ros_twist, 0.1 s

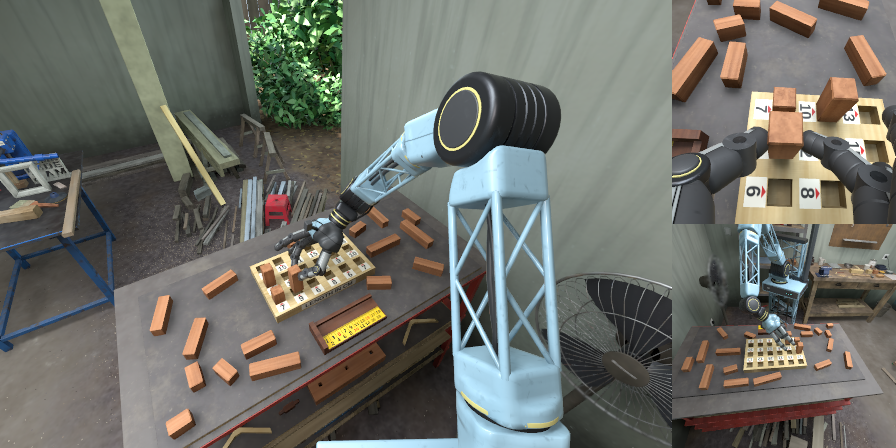R 614 299 143, -34 62 -71, 86 50 2, 25, tips 0 -24 175, 30 97 176, 0 24 177, -30 99 175. Base. Camera 25 202 823, 76 -1 -65, -2 -100 0

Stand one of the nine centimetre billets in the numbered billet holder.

twist: {linear: {x: 0.006, y: -0.005, z: -0.020}, angular: {x: 0.00, y: 0.00, z: 0.00}}
gripper: {position: 0.010}
thumb: {thumb_x: 0.000, thumb_y: 0.000, thumb_z: 0.000}
index: {index_x: 0.000, index_y: 0.000, index_z: 0.000}
middle: {middle_x: 0.000, middle_y: 0.000, middle_z: 0.000}
ring: {ring_x: 0.000, ring_y: 0.000, ring_z: 0.000}
cmd_vel: {linear: {x: 0.000, y: 0.000}, angular: {z: 0.00}}
